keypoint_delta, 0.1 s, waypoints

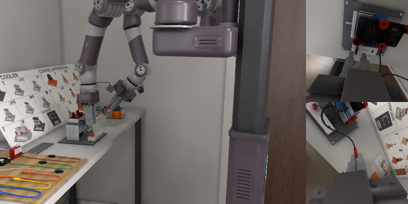R -185 284 1368, -64 76 12, -63 -61 47, 6. L -246 315 1213, 5 100 0, 20 -1 98, 20. Base. Camera 1159, 0 19 98, 100 -1 0

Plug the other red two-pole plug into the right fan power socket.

R507501505477482479486489477 L500501501499500498499499498 B500500500
